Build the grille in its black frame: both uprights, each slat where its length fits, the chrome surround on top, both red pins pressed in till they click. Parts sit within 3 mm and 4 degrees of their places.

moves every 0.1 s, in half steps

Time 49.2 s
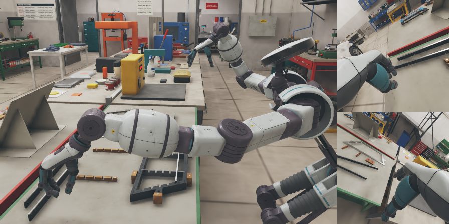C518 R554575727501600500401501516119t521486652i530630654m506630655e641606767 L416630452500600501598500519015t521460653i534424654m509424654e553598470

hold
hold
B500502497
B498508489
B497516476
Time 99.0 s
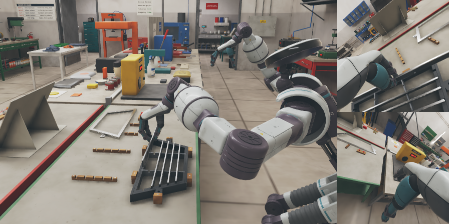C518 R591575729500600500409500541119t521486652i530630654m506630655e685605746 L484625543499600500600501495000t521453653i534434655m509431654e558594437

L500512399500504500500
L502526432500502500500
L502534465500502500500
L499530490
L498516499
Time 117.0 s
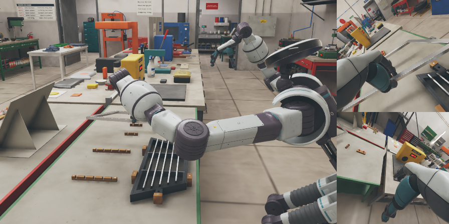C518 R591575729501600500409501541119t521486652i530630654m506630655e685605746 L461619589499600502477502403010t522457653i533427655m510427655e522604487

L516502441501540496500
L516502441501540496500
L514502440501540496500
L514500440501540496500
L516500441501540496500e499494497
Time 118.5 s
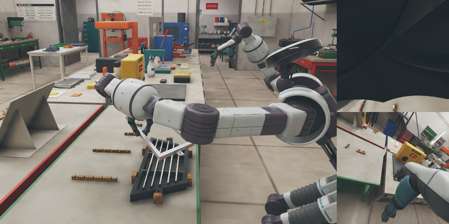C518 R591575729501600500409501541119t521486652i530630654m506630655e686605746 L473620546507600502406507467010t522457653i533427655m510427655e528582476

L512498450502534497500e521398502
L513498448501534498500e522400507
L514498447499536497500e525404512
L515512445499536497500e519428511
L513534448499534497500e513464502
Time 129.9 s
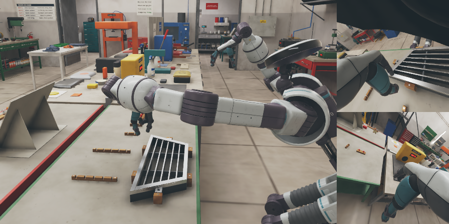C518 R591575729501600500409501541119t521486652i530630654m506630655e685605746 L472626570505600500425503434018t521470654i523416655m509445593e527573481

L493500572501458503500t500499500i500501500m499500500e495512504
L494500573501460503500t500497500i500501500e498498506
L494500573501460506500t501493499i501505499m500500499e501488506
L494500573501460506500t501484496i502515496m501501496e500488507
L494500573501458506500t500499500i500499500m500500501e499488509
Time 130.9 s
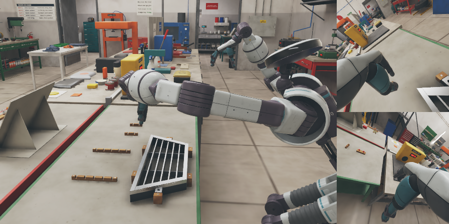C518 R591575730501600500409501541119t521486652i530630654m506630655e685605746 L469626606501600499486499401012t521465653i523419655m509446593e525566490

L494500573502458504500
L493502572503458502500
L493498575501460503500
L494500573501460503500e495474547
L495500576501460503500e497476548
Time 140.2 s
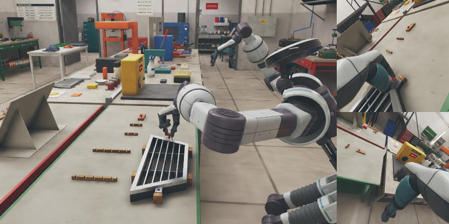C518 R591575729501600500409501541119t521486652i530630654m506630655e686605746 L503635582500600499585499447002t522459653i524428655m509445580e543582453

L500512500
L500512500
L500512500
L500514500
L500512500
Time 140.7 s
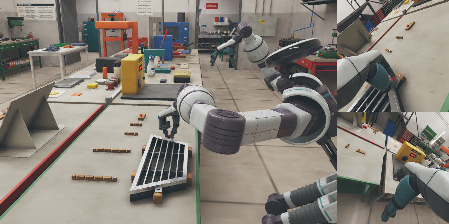C518 R591575729501600500409501541119t521486652i530630654m506630655e686605746 L503638582500600499585499447002t522459653i524428655m509445580e543583453

L500508500
hold
hold
L500500500
hold
hold
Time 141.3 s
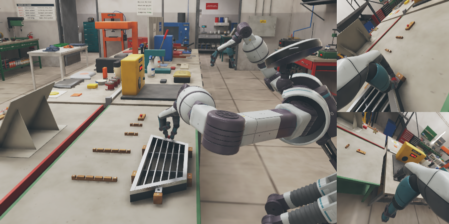C518 R591575729501600500409501541119t521486652i530630654m506630655e686605746 L503638582500600499585499447003t522459653i524428655m509444579e543583453

hold
L500500500
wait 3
Lt501491497i502509497m500499499
Lt500497499i500503499m500500499
Lt500501500i500499500m500501500
Lm500501501
Lt500501500
Lt500501500i500499500
Lt500503500i499497500
Lt500505500i499493499m500500502
Lt500503500i499495499m500500505
Lt500501500i500497500
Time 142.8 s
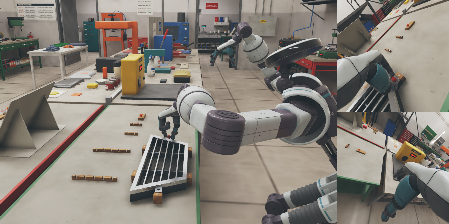C518 R591575729501600500409501541119t521486652i530630654m506630655e686605746 L503638582500600499585499447011t521465653i523421654m509445582e543583453

Lt500499500m500503506
L500502500m500500508
L500500500t500499500
L500486500m500498504
L496472502
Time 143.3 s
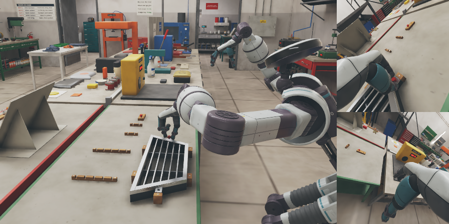C518 R591575729501600500409501541119t521486652i530630654m506630655e686605746 L503637582500600499585499447010t521464653i524420655m509446592e543583453

L483474510m500500501
L473486518501500498500
L477506516
L490518508
L499524502
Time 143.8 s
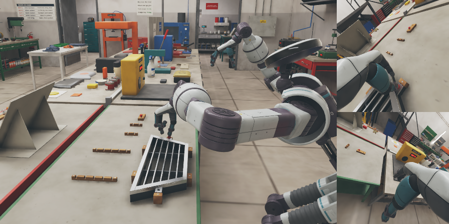C518 R591575730501600500409501541119t521486652i530630654m506630655e686605746 L499635585501600500585499447011t521464653i524420655m509446593e541582456

L499526497t500499500
L498524499t500499500
hold
L497518501
hold
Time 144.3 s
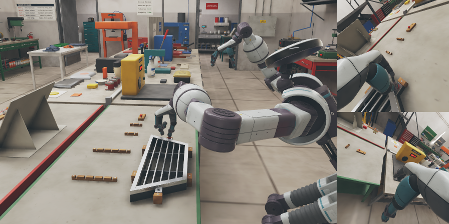C518 R591575729501600500409500541119t521486652i530630654m506630655e686605746 L499636585502600499585498447010t521463653i524420655m509446593e540582456

hold
L498510499
L498502499t501499501e504492498
L498494499e504492498
L498490499
L499476502
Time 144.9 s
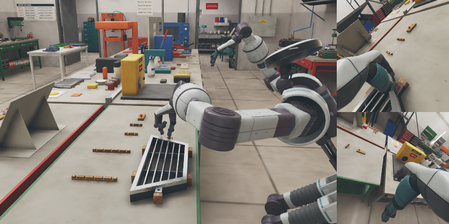C518 R591575730501600500409501541119t521486652i530630654m506630655e685605746 L499635585501600500585499447009t521463654i524420655m509446593e541581456

L499458504
L488452528502496501500t500501500
L473464562500490500500e460468563
L463484591500488500500e445464593
L459496605499486502500e442464608
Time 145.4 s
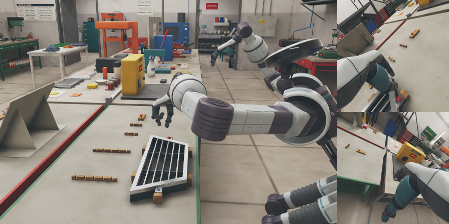C518 R591575729501600500409501541119t521486652i530630654m506630655e686605746 L494626595501600500588499452010t521463654i524420655m509446593e534575467

L458502606499484502500e445472615
L459500605499484502500e450478618
L457500604500486500500e457482618
L457500604501486503500e465484614
L456502605501484503500e470488617
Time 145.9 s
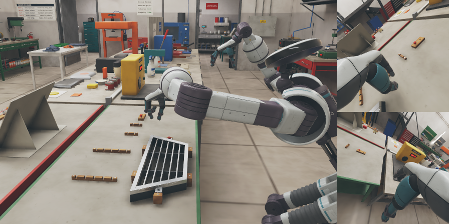C518 R591575729501600500409501541119t521486652i530630654m506630655e686605746 L485626619502600499593498462010t521463654i524420655m509446593e522569496

L458502606501484503500e475492616
L458500606501486503500e480494619
L459502605501486503500e487496616
L457500604501484503500e493498618
L457502604501484503500e499500620
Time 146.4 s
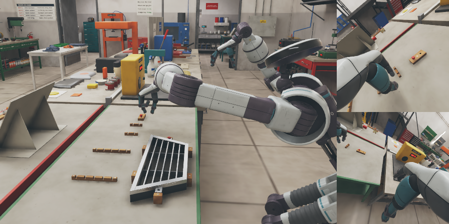C518 R591575729501600500409501541119t521486652i530630654m506630655e685605746 L473626648501600499597499476010t521463654i524420655m509446593e518568527

L457502604501486503500
L457502604501486503500
L459508600501486503500
L461518597501486503500e520522624
L470534574501488503500e519522597
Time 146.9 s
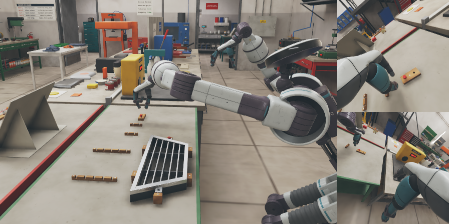C518 R591575729501600500409501541119t521486652i530630654m506630655e685605746 L462628674502600499599498489010t521463654i524420655m509446593e520572559

L482544541e510520553
L492542512e500520514
L496524499
L498508499
L500502500
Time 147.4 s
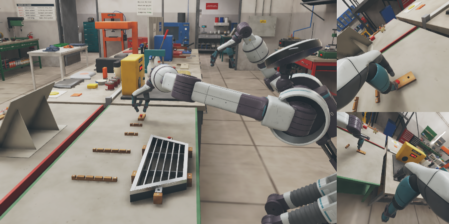C518 R591575729501600500409501541119t521486652i530630654m506630655e685605746 L460635679501600500600499492010t521463654i524420655m509446593e521575566

hold
hold
hold
hold
L500502500t500499500i500501500
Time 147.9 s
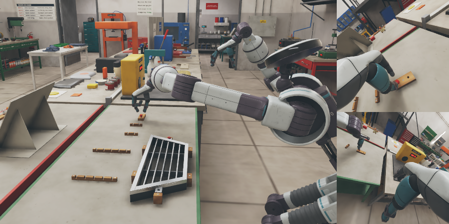C518 R591575729501600500409501541119t521486652i530630654m506630655e685605746 L460635679500600500600500492010t521463654i524420655m509446593e521576566

L500516500t500502500i499498500
L499530497502500501500
L499536497
L499532497
L500522500
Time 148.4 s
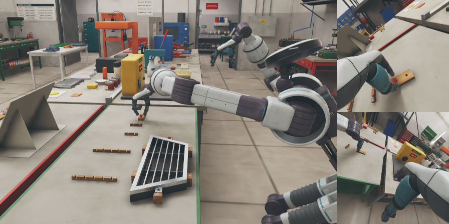C518 R591575729501600500409501541119t521486652i530630654m506630655e685605746 L460641679500600501600500492013t521465654i523419655m509446593e520579565

L500512500
hold
hold
hold
Lt500494500i500505500
L500502500t500492500i501506500
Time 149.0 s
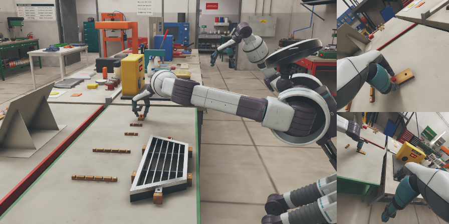C518 R591575729501600500409501541119t521486652i530630654m506630655e685605746 L460643679500600501600500492009t521463654i523421655m509446593e520580565

Li501506500
L500500500499500502500t500493500i501506500
Lt500498499i500504500
Lt501494498i501505498m500500499
L500498500t501490496i502510496m500500496
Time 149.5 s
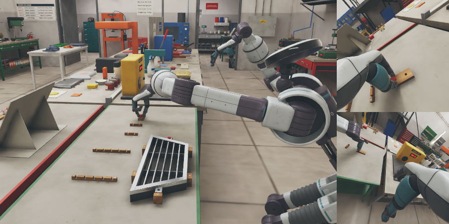C518 R591575729501600500409501541119t521486652i530630654m506630655e685605746 L460643679499600500600501492002t521458654i524426655m509445592e520580565

L500492500t501485495i502513495
L500474500t501487496m500500496
L501454498m500500496e504474498
L502428487m500500496e503460488
L506412470500498500500m500500496e502450468
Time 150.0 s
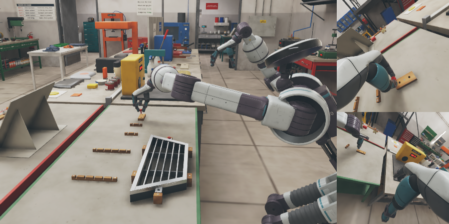C518 R591575730501600500409501541119t521486652i530630654m506630655e686605746 L460632677499600500600501492001t521457653i524426655m509445585e521575564

L510432435501494498500e492458432
L516460405501494498500m500500496e486464402
L516488383498492499500
L519496378498492499500m500500496
L518500380499492497500e494490380
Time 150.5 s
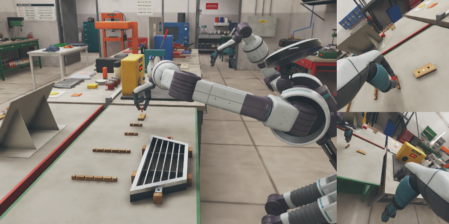C518 R591575729501600500409501541119t521486652i530630654m506630655e686605746 L464625652498600501600502498001t521457653i524426655m509445580e518567541

L520500381499494497500e499492384
L521502379498492499500e504496387
L521502379498492499500e509498386
L518502380498492496500e514498389
L518500380498492496500e519502390
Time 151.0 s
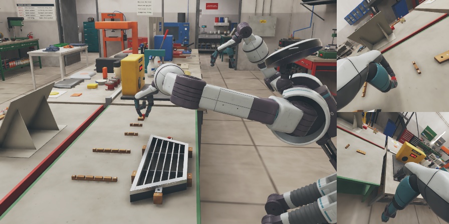C518 R591575729500600500409501541119t521486652i530630654m506630655e686605746 L469625622499600501600501504001t521457653i524426655m509445579e520566511

L519500378498492499500e523506390
L521500379498492499500e529508389
L520502381499492497500e532510394
L520502381498492496500e537514395
L518502380497492498500e541518395
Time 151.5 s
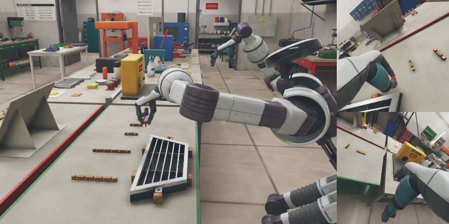C518 R591575729500600500409501541119t521486652i530630654m506630655e686605746 L474625592499600501599501511001t521457653i524426655m509445579e527568484

L519502378498492499500e547520397
L519500378498492499500e553522396
L519500378498492499500e557526401
L520500381498492499500e559534405
L520502381499492497500e563546405
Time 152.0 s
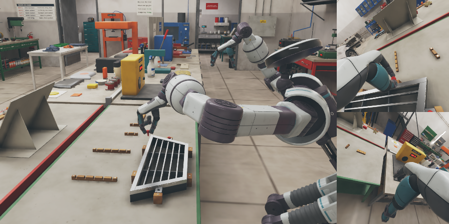C518 R591575729501600500409501541119t521486652i530630654m506630655e686605746 L479625561499600501598501518001t521457653i524426655m509445579e541575458

L520500381499492497500e565552414
L519502378498492499500
L518500380498492499500
L520500381498492499500
L521500382498492499500
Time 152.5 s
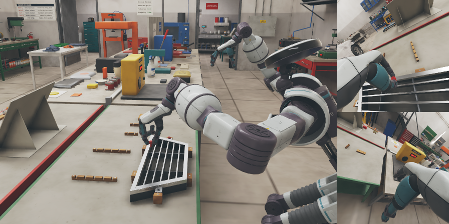C518 R591575729500600500409501541119t521486652i530630654m506630655e685605746 L484625531499600501597501524001t521457653i524426655m509445579e560588436

L520500381498492499500
L518500380498492499500
L518500380498492499500
L520500381500492500500
L520500381500492500500
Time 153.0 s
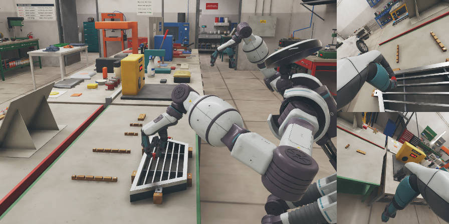C518 R591575729501600500409501541119t521486652i530630654m506630655e685605746 L489625501499600501595500531001t521457653i524426655m509445579e582599422

L520500381498492499500
L520500381498492499500
L519506385500494500500
L518514394500494500500e574536482
L513528427
